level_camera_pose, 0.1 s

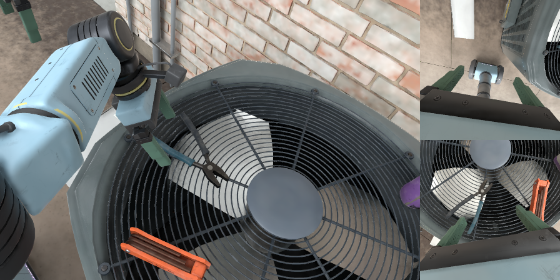R -29 475 357, 44 89 -8, 0 -9 -100, 110. L -347 414 579, 0 100 0, 69 0 -72, 110. Camera 615, 9 80 59, 99 -11 0
R493619339544589492500491400110 L413604395500600500569500428110

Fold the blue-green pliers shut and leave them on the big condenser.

R498623345551585487486493401110
